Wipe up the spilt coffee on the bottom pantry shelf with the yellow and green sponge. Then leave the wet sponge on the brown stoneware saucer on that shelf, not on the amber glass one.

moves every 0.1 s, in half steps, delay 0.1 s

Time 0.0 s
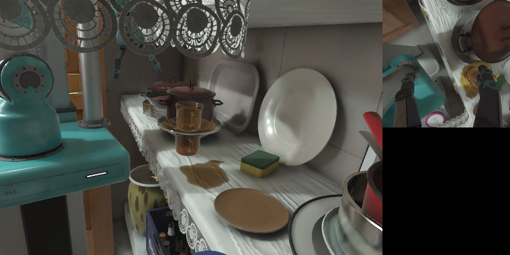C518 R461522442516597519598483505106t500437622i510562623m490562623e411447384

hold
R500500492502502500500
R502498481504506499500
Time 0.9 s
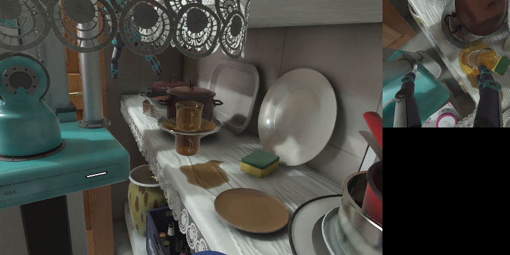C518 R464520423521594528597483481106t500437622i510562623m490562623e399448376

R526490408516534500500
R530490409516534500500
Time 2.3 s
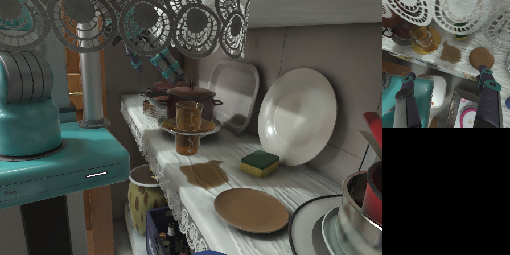C518 R483513375544581539566500425106t500437622i510562623m490562623e406447388

hold
R500504500
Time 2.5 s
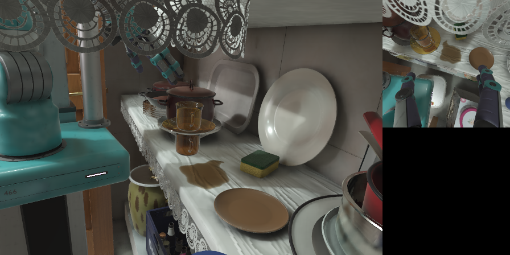C518 R483513375544581539566500425106t500437622i510562623m490562623e406447388

R500512500e500512500
R500522500e498524500
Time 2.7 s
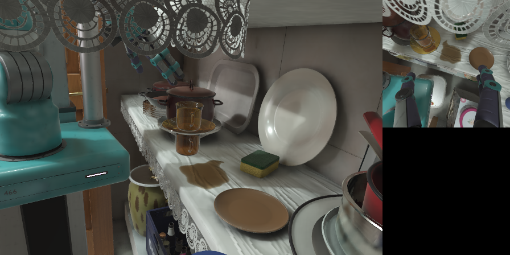C518 R483514375544581539566500425106t500437622i510562623m490562623e406447388

R500532500e498536500
R500542500e500540500
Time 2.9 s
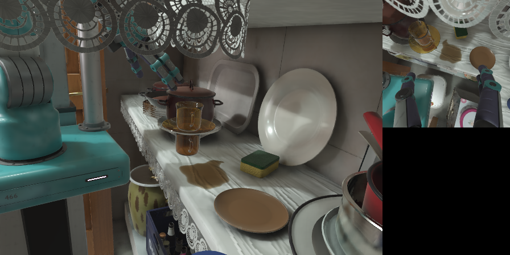C518 R483517375544581539566500425106t500437622i510562623m490562623e406449388

R500552500e502542498
R500552500e502542498
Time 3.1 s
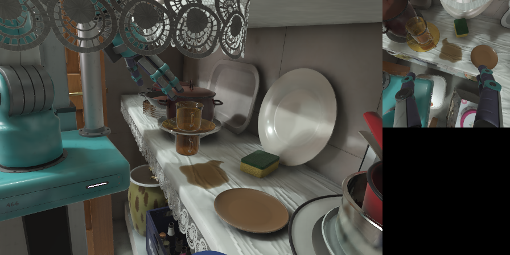C518 R483522375544581539566500425106t500437622i510562623m490562623e406454388

R500548500e502542500
R500542500e500542500
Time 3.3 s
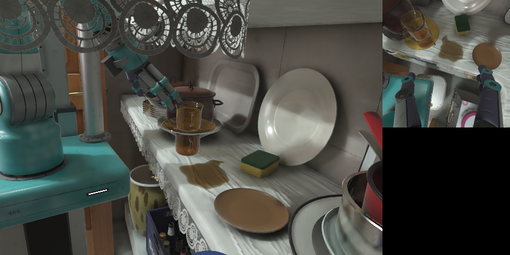C518 R483527375544581539566500425106t500437622i510562623m490562623e407458388

R500540500e498542500
R500542500e498542500
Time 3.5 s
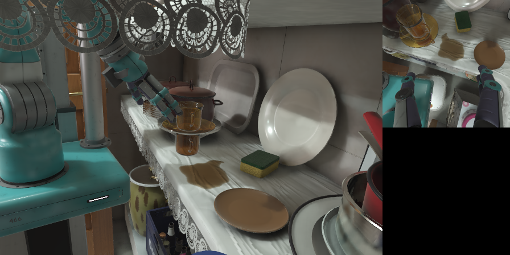C518 R483532375544581539566500425106t500437622i510562623m490562623e407462388

R500542500e498542500
R500542500e500542500
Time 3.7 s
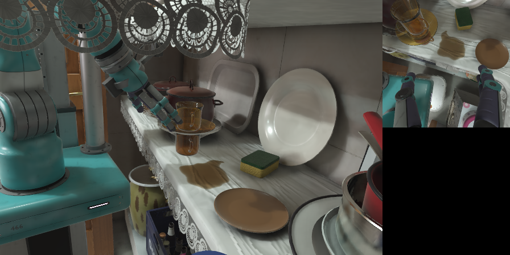C518 R483536375544581539566500425106t500437622i510562623m490562623e407467388

R500540500e498542500
R500542500e500542500
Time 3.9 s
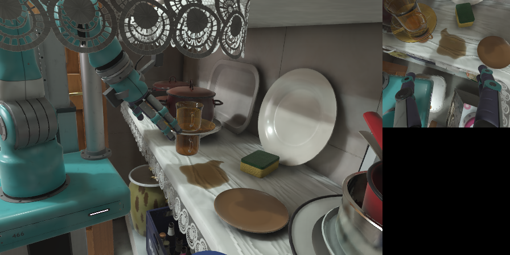C518 R483541375544581539566500425106t500437622i510562623m490562623e407471388

R500542500e500542500
R500540500e500542500
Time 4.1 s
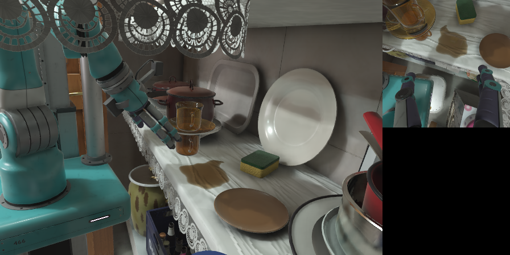C518 R483545375544581539566500425106t500437622i510562623m490562623e407476388

R500538500e498542500
R500542500e500542500
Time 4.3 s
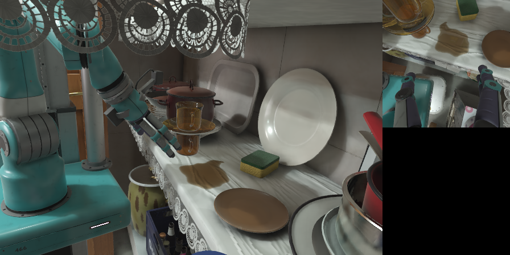C518 R483549375544581539566500425106t500437622i510562623m490562623e407480388

R500544500e500542500
R500542500e500542500
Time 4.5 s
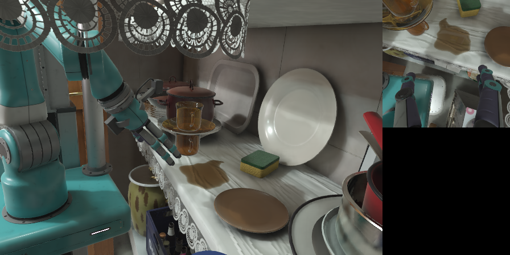C518 R483554375544581539566500425106t500437622i510562623m490562623e407484388

R500540500e498542500
R500538498e498542500
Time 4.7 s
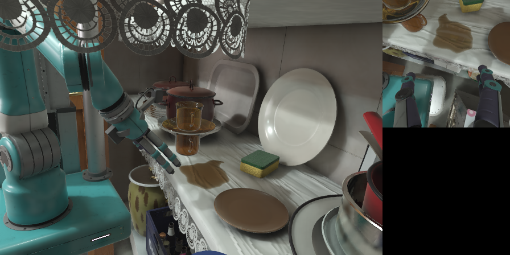C518 R483558375544581539566500425106t500437622i510562623m490562623e407489388

R500534498e497542503
R500524500e497536503
